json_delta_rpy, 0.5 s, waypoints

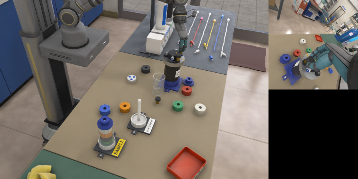R 629 31 201, 0 0 -100, 40 -92 0, 18, tips 13 24 104, 18 55 105, 4 53 105. Base. Camera 778 -1001 830, -26 70 -66, 93 36 1

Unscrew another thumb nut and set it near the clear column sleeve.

{"arm": {"position": {"x": 0.2, "y": 0.7, "z": 0.7}, "rotation": {"roll": 0.6, "pitch": 0.2, "yaw": 62.5}, "grip": 0.02, "thumb": {"thumb_x": 1.0, "thumb_y": 17.3, "thumb_z": -5.9}, "index": {"index_x": -0.5, "index_y": -12.3, "index_z": -4.0}, "middle": {"middle_x": -0.2, "middle_y": -5.3, "middle_z": -2.2}}, "base": {"forward": 0.1, "left": 0.1, "turn_left": 0.0}}
